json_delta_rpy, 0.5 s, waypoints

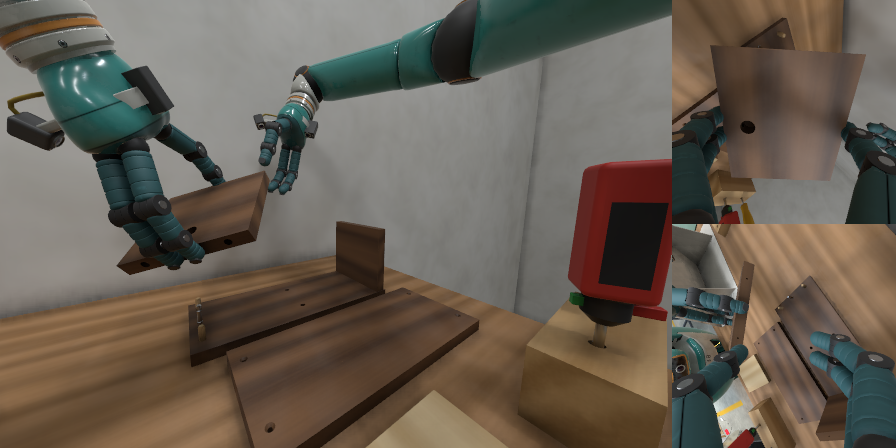R 566 -189 233, -29 47 -84, 71 -48 -51, 65, tips 0 -47 146, 12 35 147, -12 35 147. L 477 -71 182, 31 -51 -80, 75 -38 53, 114, tips 0 66 146, 12 -65 147, -12 -65 146. Base. Camera 174 -52 203, 82 -56 -14, -57 -83 0

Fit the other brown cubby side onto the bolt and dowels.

{"right": {"position": {"x": -22.6, "y": 54.6, "z": 35.5}, "rotation": {"roll": 0.0, "pitch": 17.7, "yaw": -17.6}, "grip": 0.38, "thumb": {"thumb_x": 0.0, "thumb_y": 10.5, "thumb_z": 0.0}, "index": {"index_x": 0.0, "index_y": -6.5, "index_z": 0.0}, "middle": {"middle_x": 0.0, "middle_y": -6.4, "middle_z": 0.0}}, "left": {"position": {"x": -7.1, "y": -12.4, "z": 25.3}, "rotation": {"roll": 5.1, "pitch": -17.1, "yaw": -20.2}, "grip": 0.78, "thumb": {"thumb_x": 0.0, "thumb_y": -24.8, "thumb_z": 2.4}, "index": {"index_x": 0.0, "index_y": 18.8, "index_z": 2.4}, "middle": {"middle_x": 0.0, "middle_y": 22.0, "middle_z": 3.0}}, "base": {"forward": 0.0, "left": 0.2, "turn_left": 0.0}}
